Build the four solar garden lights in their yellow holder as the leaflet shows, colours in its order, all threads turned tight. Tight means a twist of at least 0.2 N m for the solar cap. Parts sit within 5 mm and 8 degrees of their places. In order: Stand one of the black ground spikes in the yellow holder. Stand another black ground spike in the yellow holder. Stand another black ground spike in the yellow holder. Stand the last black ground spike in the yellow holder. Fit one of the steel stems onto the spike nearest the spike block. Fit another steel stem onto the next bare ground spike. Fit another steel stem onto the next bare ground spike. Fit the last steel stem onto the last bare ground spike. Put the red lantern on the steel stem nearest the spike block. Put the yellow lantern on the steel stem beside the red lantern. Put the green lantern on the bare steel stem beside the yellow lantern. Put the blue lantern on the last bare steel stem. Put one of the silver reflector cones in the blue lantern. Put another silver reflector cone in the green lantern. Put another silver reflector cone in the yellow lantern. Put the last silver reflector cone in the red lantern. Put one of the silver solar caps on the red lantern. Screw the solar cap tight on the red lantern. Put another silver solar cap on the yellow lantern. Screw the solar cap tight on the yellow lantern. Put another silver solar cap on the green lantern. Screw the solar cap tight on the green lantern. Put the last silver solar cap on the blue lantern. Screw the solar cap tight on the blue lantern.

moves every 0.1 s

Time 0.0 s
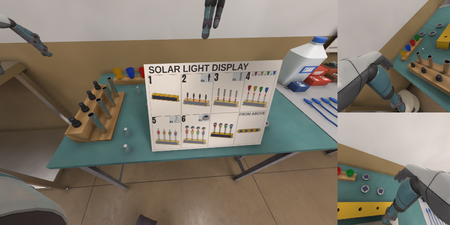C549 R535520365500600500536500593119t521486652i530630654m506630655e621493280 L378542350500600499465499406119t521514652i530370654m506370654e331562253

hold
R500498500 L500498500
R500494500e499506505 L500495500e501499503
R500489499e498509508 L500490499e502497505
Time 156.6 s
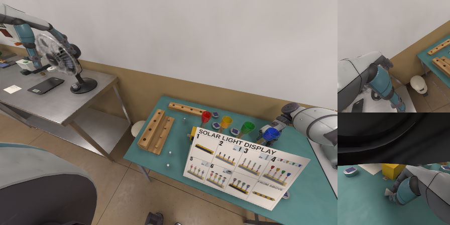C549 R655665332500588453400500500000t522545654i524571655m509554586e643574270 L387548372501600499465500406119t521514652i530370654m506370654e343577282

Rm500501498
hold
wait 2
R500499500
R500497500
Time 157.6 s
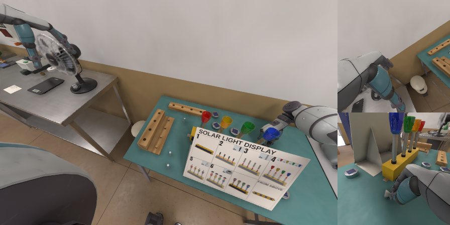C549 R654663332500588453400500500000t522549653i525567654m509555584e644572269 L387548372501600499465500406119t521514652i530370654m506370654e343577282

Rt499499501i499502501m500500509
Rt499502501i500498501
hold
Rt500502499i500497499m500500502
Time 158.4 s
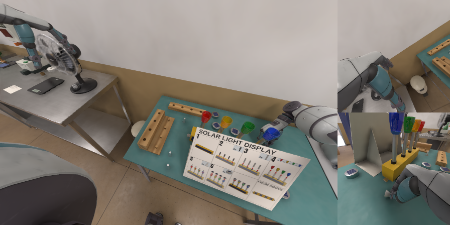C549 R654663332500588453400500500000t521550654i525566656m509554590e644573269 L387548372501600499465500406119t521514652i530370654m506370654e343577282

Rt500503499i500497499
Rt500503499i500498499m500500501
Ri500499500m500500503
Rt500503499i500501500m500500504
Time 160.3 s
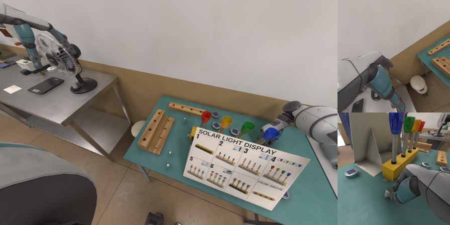C549 R654663332500588453400500500000t521550653i525565655m509554590e644573269 L387548372501600499465500406119t521514652i530370654m506370654e343577282

Rt500501499i500500499m500500499
Rt500491500i499509501m500501502
Rt500485500i498515500m500501504
hold
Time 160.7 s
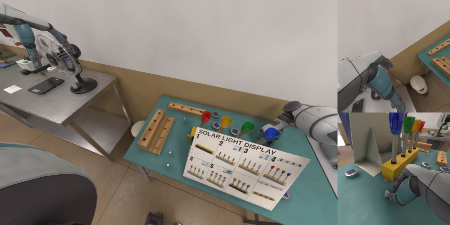C549 R654663332500588453400500500000t521543653i524573655m509554591e644573269 L387548372501600499465500406119t521514652i530370654m506370654e343577282

hold
hold
Rt501500500
R500501500500499500500
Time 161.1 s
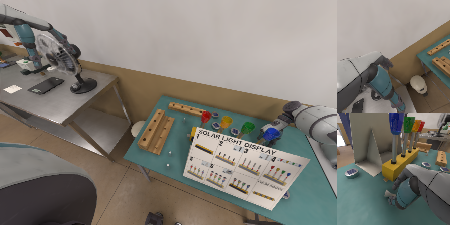C549 R654663332500588453400500500012t521536653i524581655m509554593e644573269 L387548372501600499465500406119t521514652i530370654m506370654e343577282

R499504499500494500500
R499508499500489500500
R499508500500491500500
R499505500
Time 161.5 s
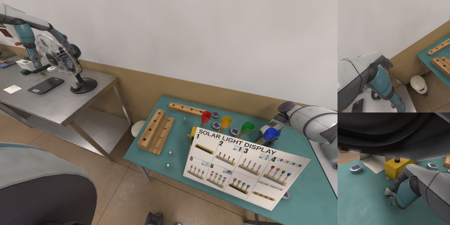C549 R654665331505588454401499489011t521536653i524581655m509554593e642574271 L387548372501600499465500406119t521514652i530370654m506370654e343577282

R500503500
R500504499
Rt499501501
hold
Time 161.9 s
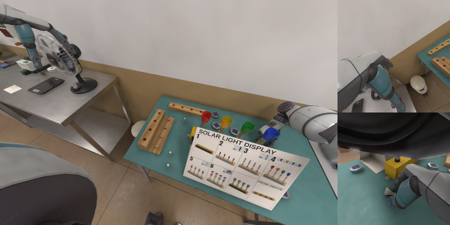C548 R655666332505589454401500488011t522536653i524581655m509554593e641574272 L387548372501600499465500406119t521514652i530370654m506370654e343577283

hold
R500504499
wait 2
R500503499t498497500i499503500
R500501498t498492500i499507500
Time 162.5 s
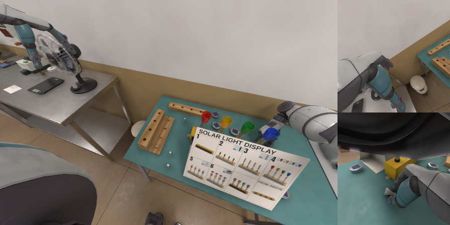C549 R654666331506588454401500488012t522536653i523582655m509554593e641574272 L387548372501600499465500406119t521514652i530370654m506370654e343577283

R501501495t498487500i498509500
R502501493t499487500i499507500
R502501491499499500500t499488500
R501501491t499492499
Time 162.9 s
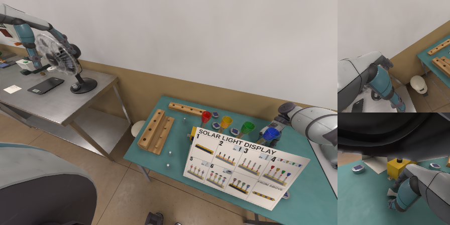C549 R655665328506588453401500487028t521524653i522590655m509554593e643573269 L387548372501600499465500406119t521514652i530370654m506370654e343577283

R501501492
R501501492500500501500t500498500
R501501492500499501500t501501500
R501501492t501503501
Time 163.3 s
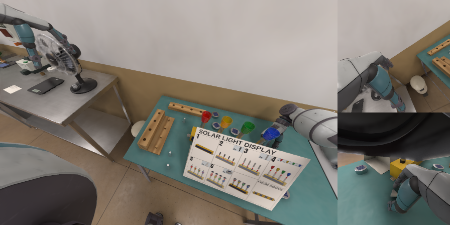C549 R655666325507588453401500486031t521521653i522590655m509554593e646573266 L387548372501600499465500406119t521514652i530370654m506370654e343577282

Rt501504501
Rt501504501
Rt501504500
hold
Rt500504499
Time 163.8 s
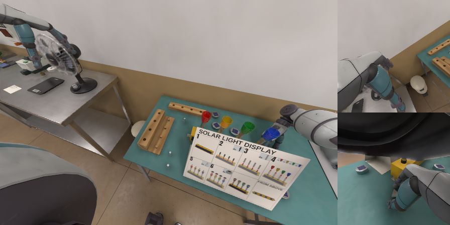C549 R655666324507588453401500486027t522525653i522590655m509554593e647573264 L387548372501600499465500406119t521514652i530370654m506370654e343577282

hold
R500500500i500498500
R500498500t499499500i500499500
R499497501t499503500i500495499m500500499
R500497501t500506499i501492498m500500496
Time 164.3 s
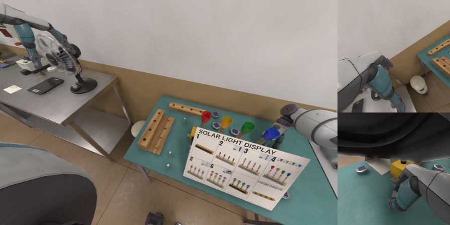C549 R655665325506588453401500486022t521528653i522587655m509554592e647573264 L387548372501600499465500406119t521514652i530370654m506370654e343577282

R500499501t500500501i500498500m499500500
Rt500498500i500502500m500500502
Rt500501500i500499500m500500501
Rt500501500i500499500m500500501
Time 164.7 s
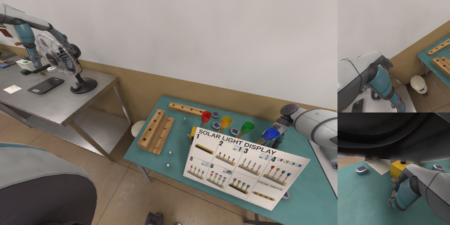C549 R655665325506588453401500486020t522529653i523585654m509554592e647572265 L387548372501600499465500406119t521514652i530370654m506370654e343577282

Rt500505500i500495500
Rt500507501i501494501
Rt500510500i501491500
Rt500501500i500499500
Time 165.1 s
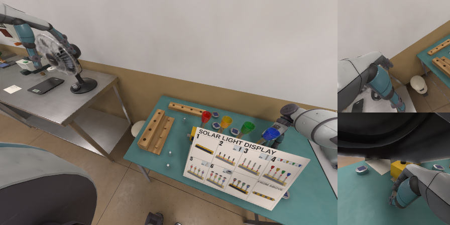C549 R655665325506588453401500486011t522536654i523580655m508554593e647572265 L387548372501600499465500406119t521514652i530370654m506370654e343577282

Rt500505498i500495498m500500498
Rt500508497i501492497m500499496
Rt500509498i501491498
Rt501508498m500500496
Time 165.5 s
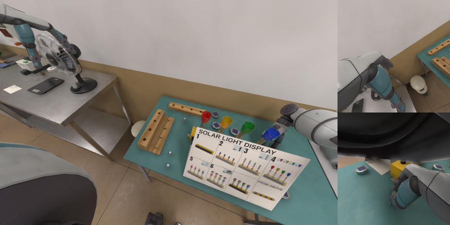C549 R655665325506588453401500486009t521536653i523579654m508553589e647572265 L387548372501600499465500406119t521514652i530370654m506370654e343577282

Rm500500496
Rm500500496
Rm500500496
hold
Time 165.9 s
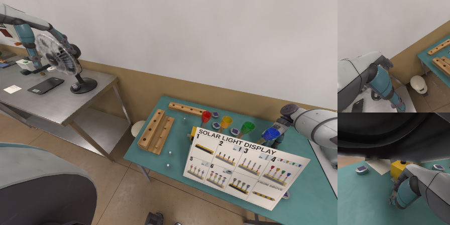C549 R655665325506588453401500486009t522536653i523579655m509554584e647572265 L387548372501600499465500406119t521514652i530370654m506370654e343577282

Rm500500496
hold
Rm500501497
hold
hold
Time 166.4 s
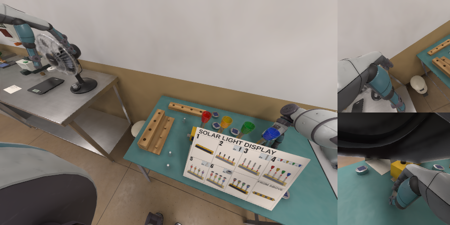C549 R655665325506588453401500486010t522536653i523579655m509555580e647573265 L387548372501600499465500406119t521514652i530370654m506370654e343577282

R500498500m500501498
R500497499501500500500
R502497498507502501500e513490482
R503498496514503502500
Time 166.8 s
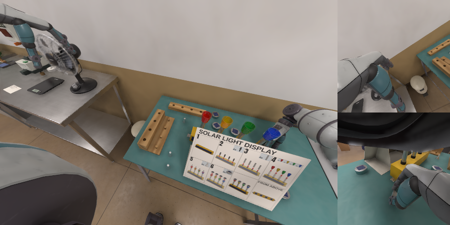C549 R656664324505591459401500488010t522536653i523579655m509556578e649571261 L386548372501600499465500406119t521514652i530370654m506370654e343577282

R505498493518504502500
R504498493519505502500
R504498493518505502500
R503499494518504502500
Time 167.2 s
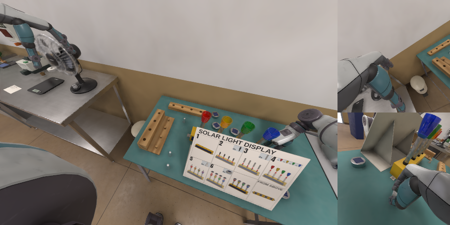C548 R657663323502599484400501494010t522536653i523579655m509556578e658567243 L386548372501600499465500406119t521514652i530370654m506370654e343577283

R503500495519504502500
R503500494519505501500e512493456
R504499494519505501500
R503500493519504501500
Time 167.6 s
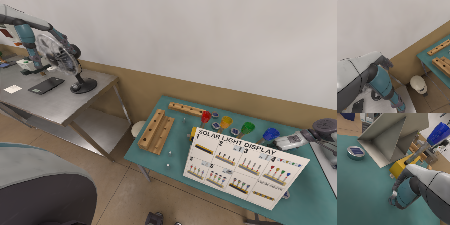C549 R658664322500599511400500500010t522536653i523579655m509556578e663565225 L387548372501600499465500406119t521514652i530370654m506370654e343578283

R502502493518504500500
R503502494519505500500
R503502495519505500500
R502503494519504499500
